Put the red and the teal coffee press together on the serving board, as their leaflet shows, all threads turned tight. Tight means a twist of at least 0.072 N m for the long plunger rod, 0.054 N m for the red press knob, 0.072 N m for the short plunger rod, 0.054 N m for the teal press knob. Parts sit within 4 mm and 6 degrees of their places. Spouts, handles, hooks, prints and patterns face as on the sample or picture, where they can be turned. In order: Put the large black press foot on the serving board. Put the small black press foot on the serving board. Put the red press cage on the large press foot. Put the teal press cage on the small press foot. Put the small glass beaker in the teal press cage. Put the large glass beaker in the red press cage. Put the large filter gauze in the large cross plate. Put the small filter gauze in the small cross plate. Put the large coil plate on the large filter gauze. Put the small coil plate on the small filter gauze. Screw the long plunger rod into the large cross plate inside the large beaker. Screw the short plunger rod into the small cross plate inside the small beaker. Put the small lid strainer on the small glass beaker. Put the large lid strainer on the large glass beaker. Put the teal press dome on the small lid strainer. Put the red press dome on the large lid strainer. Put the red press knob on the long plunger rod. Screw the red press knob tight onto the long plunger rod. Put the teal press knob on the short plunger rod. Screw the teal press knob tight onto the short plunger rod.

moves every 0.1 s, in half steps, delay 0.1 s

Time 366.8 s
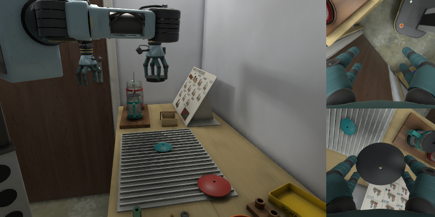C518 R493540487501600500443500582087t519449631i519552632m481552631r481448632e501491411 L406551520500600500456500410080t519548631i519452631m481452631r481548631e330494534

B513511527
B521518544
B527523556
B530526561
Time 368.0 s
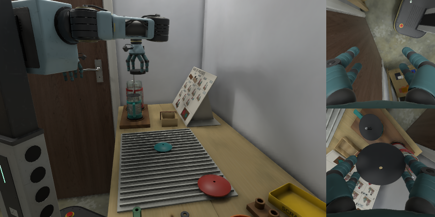C518 R467539540500600500423500563087t519449631i519552632m481552631r481448632e496491470 L373551548500600500482500402080t519548631i519452631m481452631r481548631e297494541

hold
hold
hold
hold
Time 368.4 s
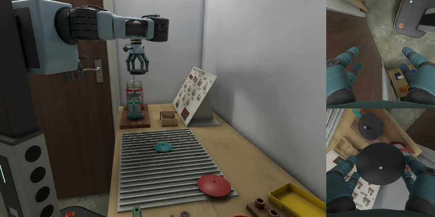C518 R466540541500600500423500563087t519449631i519552632m481552631r481448632e496491470 L373552549500600500482500402080t519548631i519452631m481452631r481548631e297494541

hold
hold
hold
R492486515
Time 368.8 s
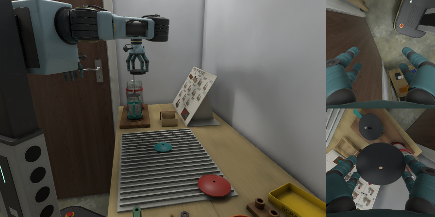C518 R467540541500600500423500563087t519449631i519552632m481552631r481448632e496491470 L373551549500600500482500402080t519548631i519452631m481452631r481548631e297494541

R485474535500498500500
R474470562500496500500
R466474580500492500500
R463480588502492499500
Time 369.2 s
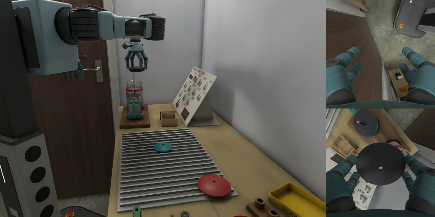C518 R464536548500600499422500562087t519449631i519552632m481552631r481448632e492489475 L373551549500600500482500402080t519548631i519452631m481452631r481548631e297494541

R462486586502492499500
R471500568t499508501i501488501r501512501
R480512547
R490514524
